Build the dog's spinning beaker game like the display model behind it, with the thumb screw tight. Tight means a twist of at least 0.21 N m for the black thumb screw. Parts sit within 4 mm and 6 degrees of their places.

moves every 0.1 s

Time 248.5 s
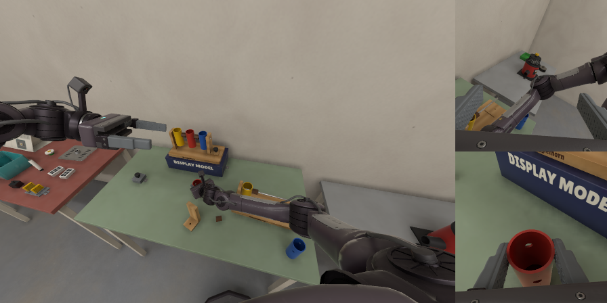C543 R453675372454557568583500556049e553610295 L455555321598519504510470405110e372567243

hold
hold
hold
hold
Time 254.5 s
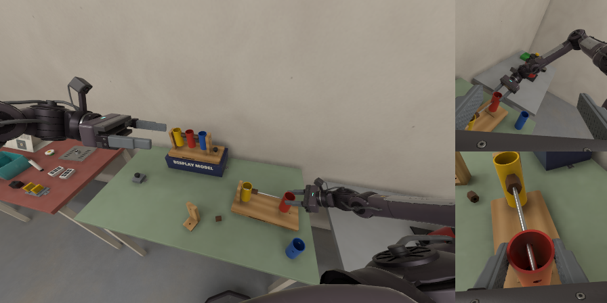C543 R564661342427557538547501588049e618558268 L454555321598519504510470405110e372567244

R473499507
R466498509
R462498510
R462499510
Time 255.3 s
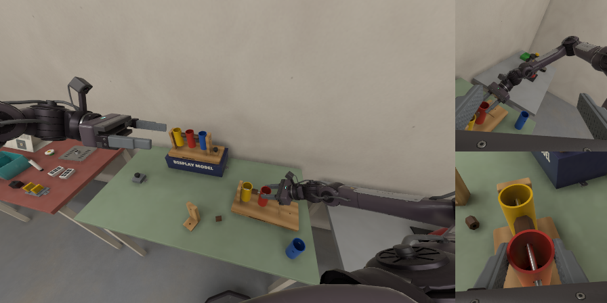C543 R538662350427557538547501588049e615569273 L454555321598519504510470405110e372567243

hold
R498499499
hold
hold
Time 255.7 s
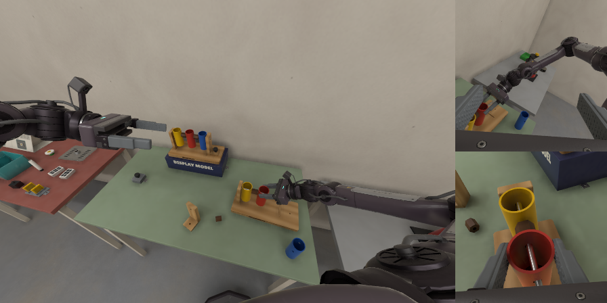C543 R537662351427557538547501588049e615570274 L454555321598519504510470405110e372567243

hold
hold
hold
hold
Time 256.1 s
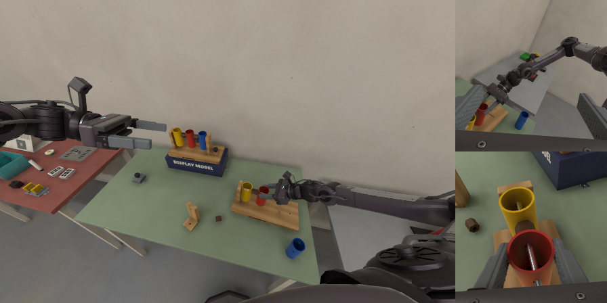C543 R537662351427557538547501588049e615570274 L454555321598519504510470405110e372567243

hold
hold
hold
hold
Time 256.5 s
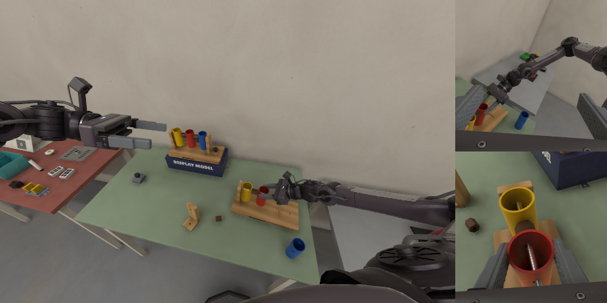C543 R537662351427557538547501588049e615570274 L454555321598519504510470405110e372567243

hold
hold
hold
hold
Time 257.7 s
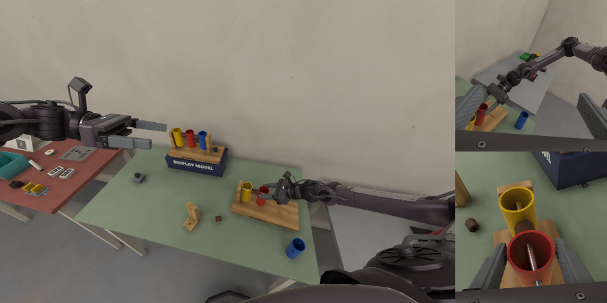C543 R537662351427557538547501588055e615570274 L454555321598519504510470405110e372567243

hold
hold
R501496498
R503491497
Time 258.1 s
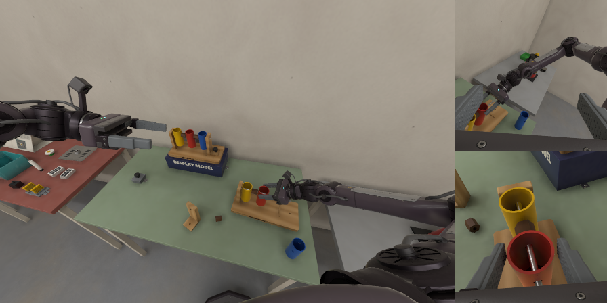C543 R537661351427557538547501588059e615569274 L454555321598519504510470405110e372567243

R504484495500500499500
R504478492500499498500
R495477490499496496500
R480481489497491493500
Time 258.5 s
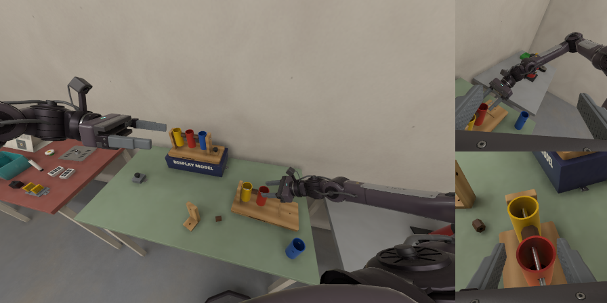C543 R537653348428560535544500590059e617562272 L454555321598519504510470405110e372567244

R465486488495487489494
R456490486495485486500
R452493485495484484500e479527531
R452496484496483483500e470528540
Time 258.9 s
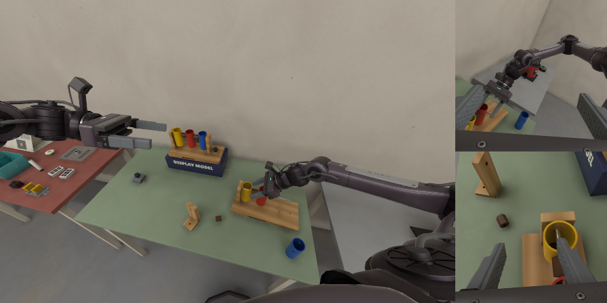C543 R523649344434573519528500596059e612569280 L454555321598519504510470405110e372567244

R453501484498483482500
R455509484498483483500
R459519486499485484500
R465530488500487486500
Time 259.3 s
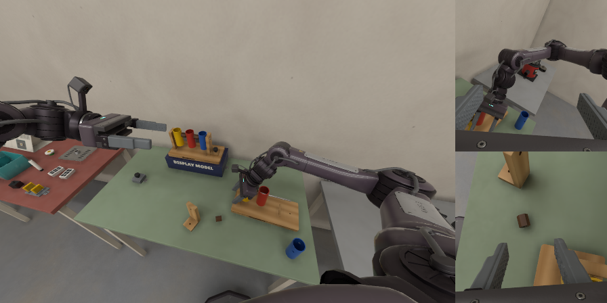C543 R500653337455589500500500600053e594581298 L454555321598519504510470405110e372567243

R473539490500490490500
R480545493501493493500
R486546494501495494500
R491543496501496496500
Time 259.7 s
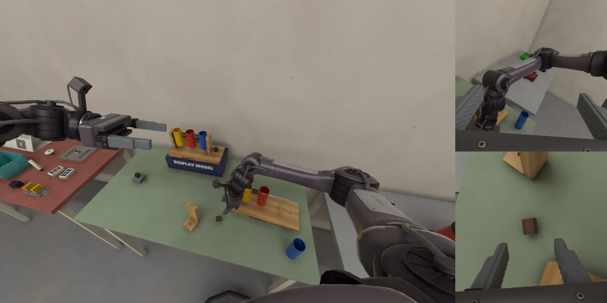C543 R491672334467594495487501599053e578589304 L455555321598519504510470405110e372567243

R494534497501498498500
R497522498501499499500
R499511499
R501504499
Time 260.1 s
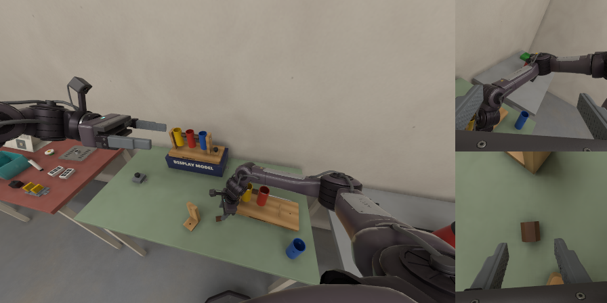C543 R489683334470595495485500599053e572593304 L455555321598519504510470405110e372567243

hold
hold
hold
hold
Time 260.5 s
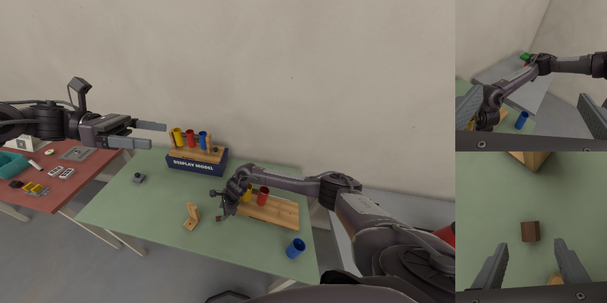C543 R489683334469595495485500599053e572593304 L454555321598519504510470405110e372567243

hold
R501499500
hold
hold
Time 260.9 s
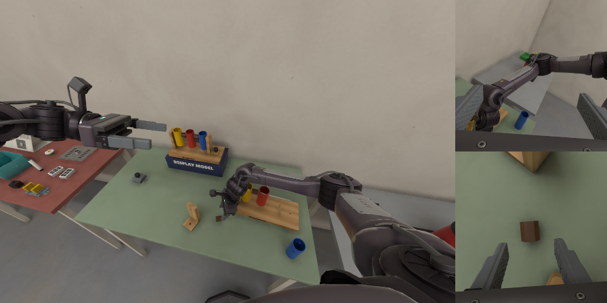C543 R489683334469595495485500599053e572593304 L454555321598519504510470405110e372567243

hold
hold
hold
hold
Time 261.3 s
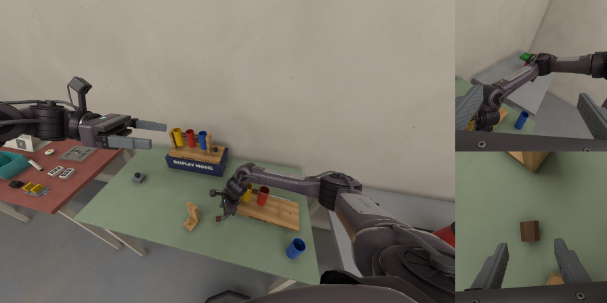C543 R489683334469595495485500599053e572593304 L454555321598519504510470405110e372567243

R501499499
R500501499
R499504498
R497511497500500500490
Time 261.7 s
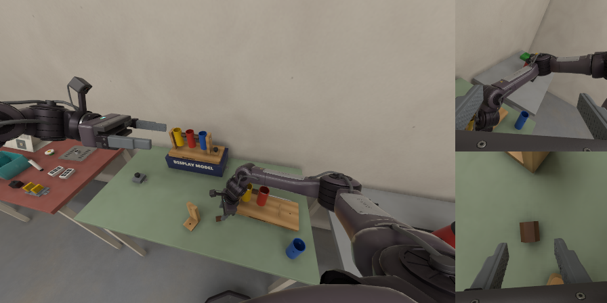C543 R488684334469595495485500599053e572593304 L454555321598519504510470405110e372567243

R494520497
R493524497
R493522497
R495517498
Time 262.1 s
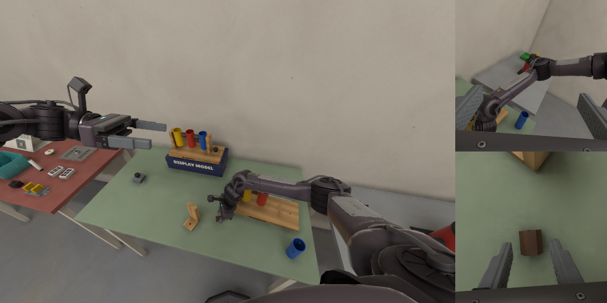C543 R486692333469595495485500599043e567597303 L454555321598519504510470405110e372567243

R497512498
R498507498
hold
hold
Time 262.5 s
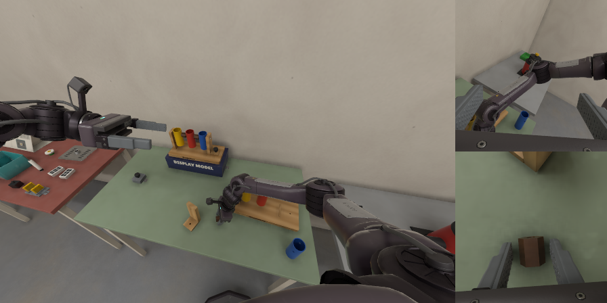C543 R484697332469595495485500599043e564598303 L455555321598519504510470405110e372567243

R501499500500500500479
hold
hold
hold
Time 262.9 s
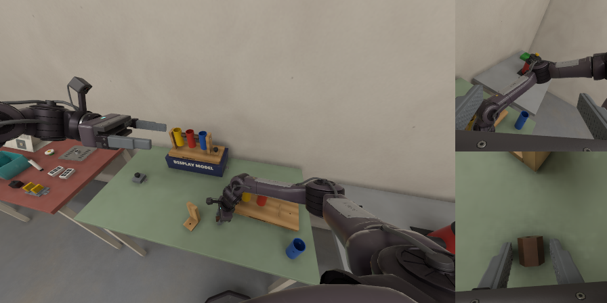C543 R484697333470595495485500599043e564598303 L454555321598519504510470405110e372567243

hold
hold
hold
hold
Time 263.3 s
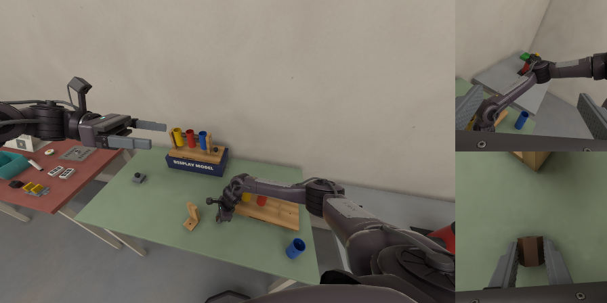C543 R484697333470595495485500599028e564598303 L454555321598519504510470405110e372567243

R501494499
R502486498500500500490
R506475497500501500500
R511465494500502500500
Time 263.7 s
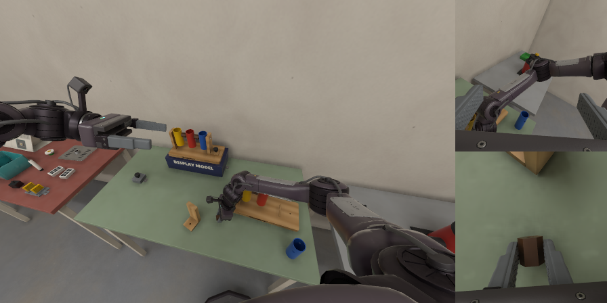C543 R485691332470595495486500599028e568596303 L455555321598519504510470405110e372567243

R519460491500503500500
R526459488500504500500
R532461487499505500500
R536466488499505500500
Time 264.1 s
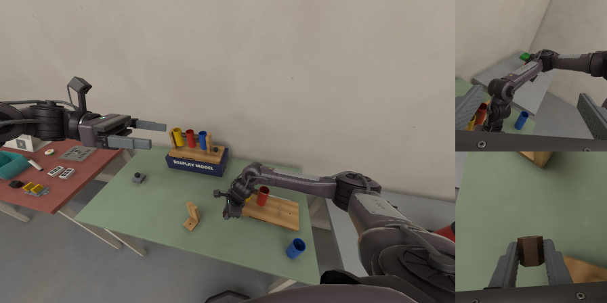C543 R495674328469595498492500600028e583589301 L454555321598519504510470405110e372567243

R542475490499506500500
R547483491500506500500
R549490493500505500500
R551495494500505500500
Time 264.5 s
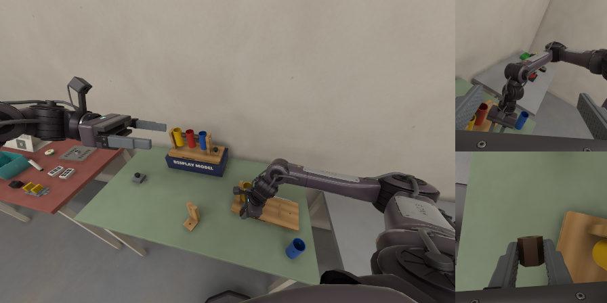C543 R515666324469595500500500600028e600580292 L454555321598519504510470405110e372567243

R551499495500505501500
R551502496500505500500
R550503497500505500500
R550504497500505500500
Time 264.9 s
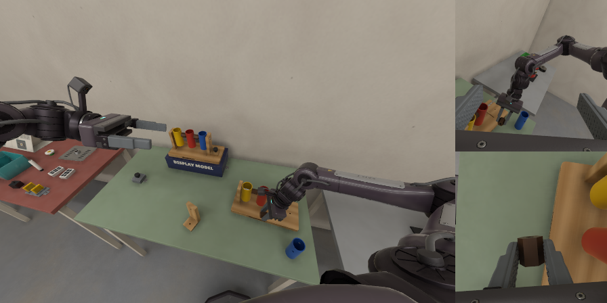C543 R537666323469595502508500600028e612569280 L454555321598519504510470405110e372567243

R551504497500506500500
R551504497500506500500
R551504499500505500500
R550503502500505500500
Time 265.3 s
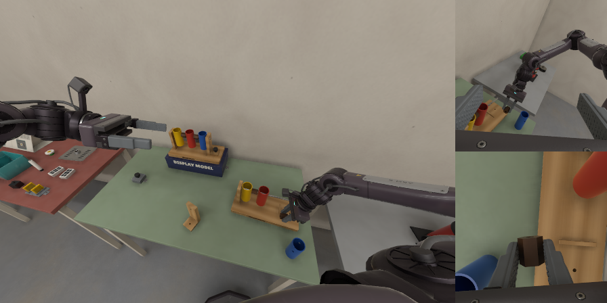C543 R559668322469595505516500599028e618558270 L454555321598519504510470405110e372567244

R548501509500507500500
R543499516500508500500
R530496524500507499500
R516494529500506499500
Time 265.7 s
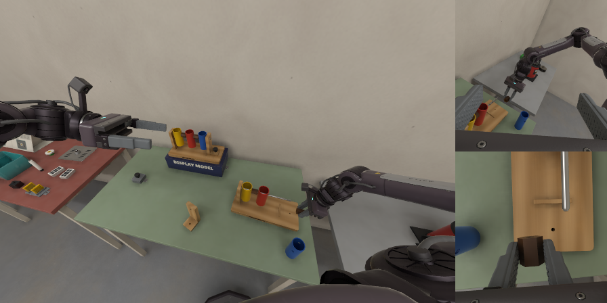C543 R578668329470595508527500596028e618555268 L454555321598519504510470405110e371567244

R505494524500504500500
R499495515500502500500
R497497507
hold
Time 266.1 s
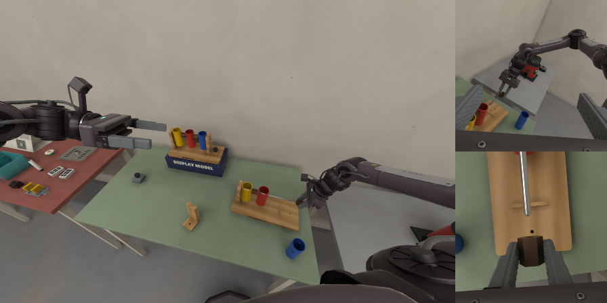C543 R579666337470595509531501595028e618558270 L454555321598519504510470405110e372567243

hold
R500499498
hold
hold
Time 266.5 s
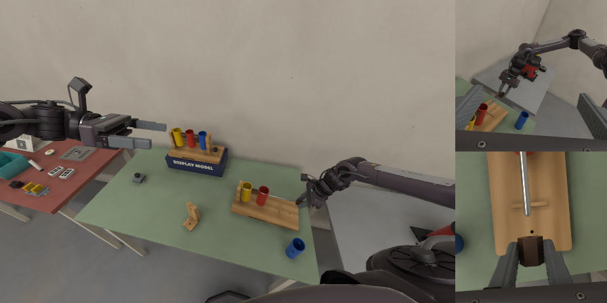C543 R579666337470595509531501595028e618558271 L454555321598519504510470405110e372567244

hold
R498499498
hold
hold
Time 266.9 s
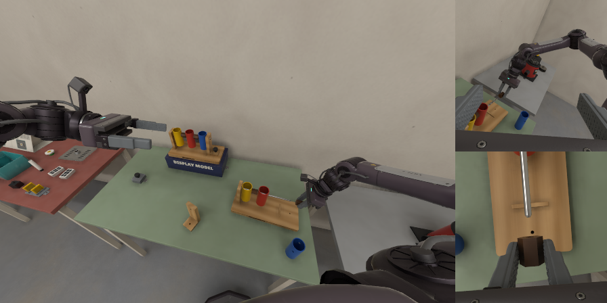C543 R579666337470595509531501595028e618558271 L454555321598519504510470405110e372567243

hold
hold
R495499500
R489499502
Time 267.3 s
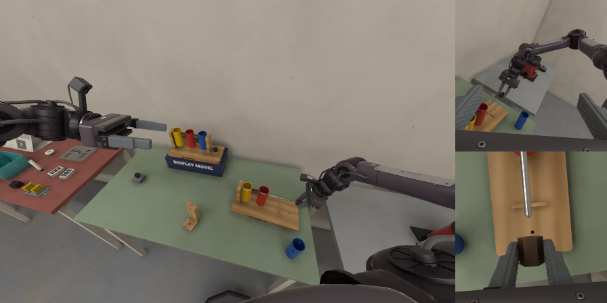C543 R578666337470595509531501595028e617558271 L454555321598519504510470405110e372567244

R485499504
R483499504
R482499504
R481499504
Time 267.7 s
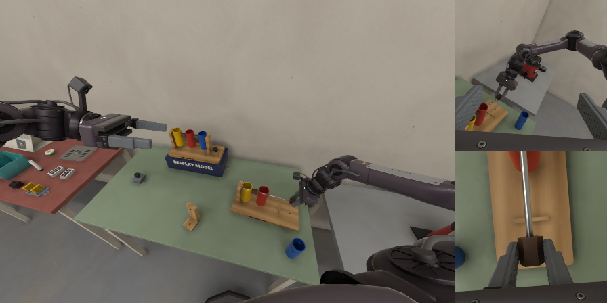C543 R571667339470595509530501595028e616561273 L454555321598519504510470405110e372567243

R480499505
R478499506
R472499508
R467499509
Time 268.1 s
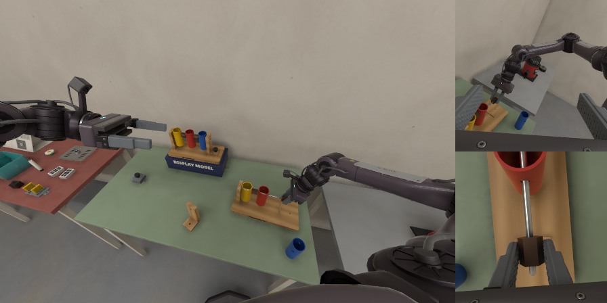C543 R563667342470595509531501595028e614566278 L454555321598519504510470405110e372567243

R468498508
R474499506e489508515
R482499504501500500500e491506512
R489499503
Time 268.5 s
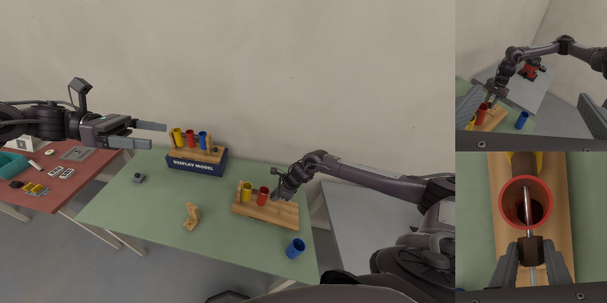C543 R550667346470595509531500595028e610571283 L454555321598519504510470405110e372567243

R494500500
R498499499
hold
hold
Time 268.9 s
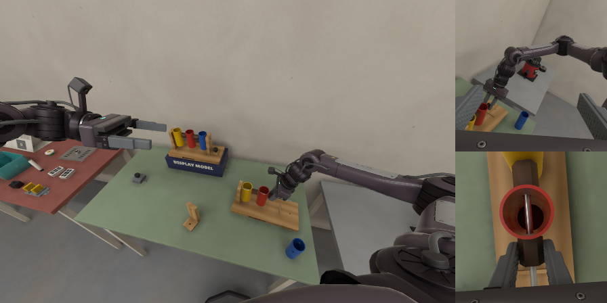C543 R548667347470595510531500595028e609571284 L454555321598519504510470405110e372567243

hold
hold
hold
hold
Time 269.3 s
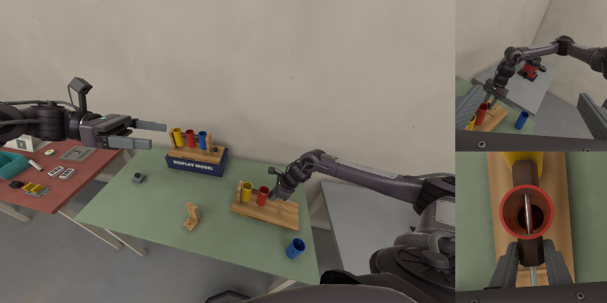C543 R548667347470595510531500595028e609571284 L454555321598519504510470405110e372567243

hold
R500499499500500500510
hold
hold
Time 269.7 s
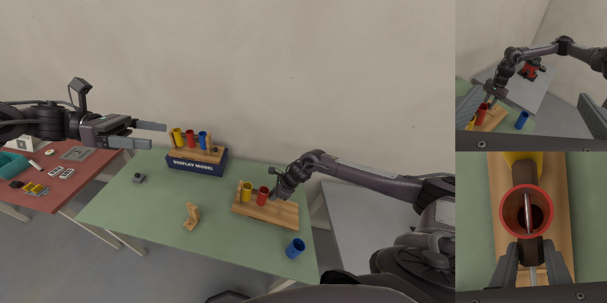C543 R549667347470595509531500595028e609571284 L454555321598519504510470405110e372567243

hold
hold
hold
hold
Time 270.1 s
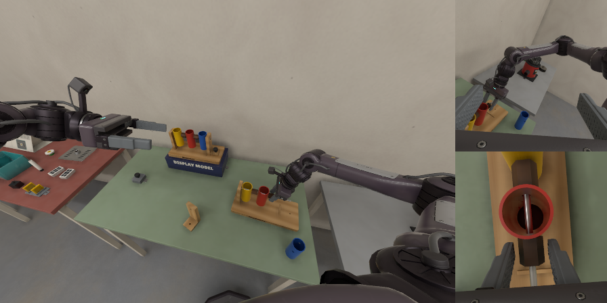C543 R548667347470595509531500595038e609571284 L454555321598519504510470405110e372567243

R500495498
R501490498
R504480500500501501500
R506470502500501501536
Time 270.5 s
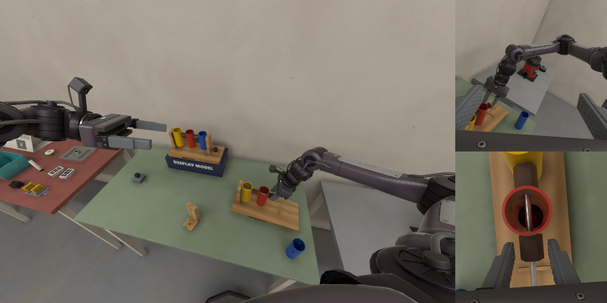C543 R549664346470595509531500595038e610569283 L454555321598519504510470405110e372567243

R508469507501502502500
R509475513502504505500
R515480524503507507500
R520483533504509509500
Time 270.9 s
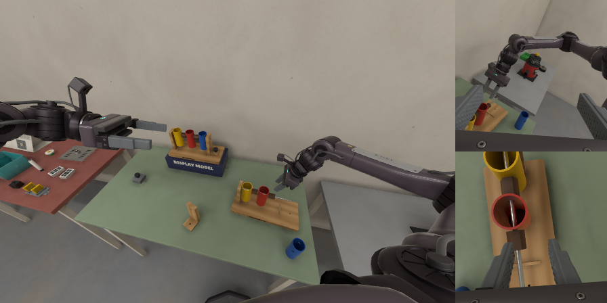C543 R554651353464592514537500593046e613565281 L454555321598519504510470405110e372567243

R523485540505510511500
R525488541506511512500
R525490542506511512500
R525490542507511511500
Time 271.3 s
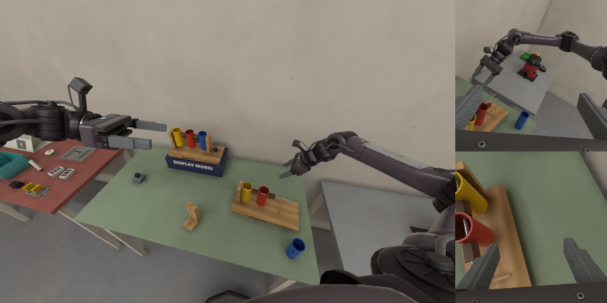C543 R565646372452583528551501586074e612566281 L454555321598519504510470405110e372567243

R525490543508511511500
R526490542508511510500
R524489539508511509500
R521489535508510508500
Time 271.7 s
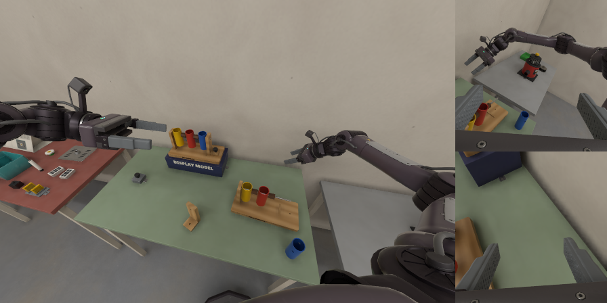C543 R576642391446571545565501576074e608570285 L454555321598519504510470405110e372567243

R516491526506507506500
R510494515504505503500
R504496506502503501500
hold
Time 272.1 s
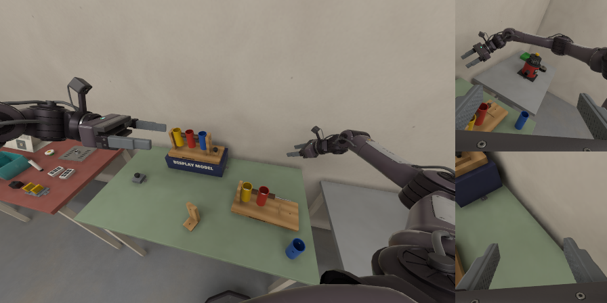C543 R582640399446565554571500571074e606572288 L454555321598519504510470405110e372567243

R499498499
hold
R499499498
hold
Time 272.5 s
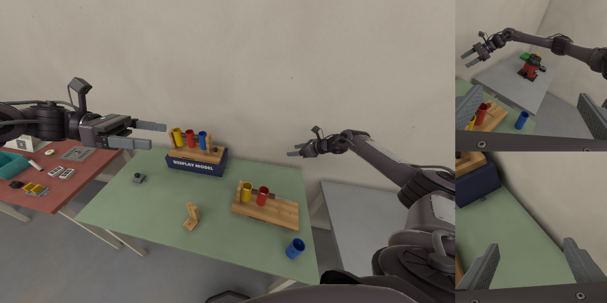C543 R582639399446565554571500571074e606572288 L454555321598519504510470405110e372567243

hold
hold
B501502499
B502508496
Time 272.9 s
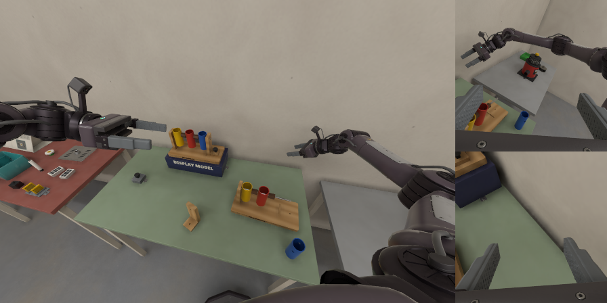C543 R582639399446565554571500571074e605572288 L454555321598519504510470405110e371567243

B504516492
B506523487
B508530483
B510537480
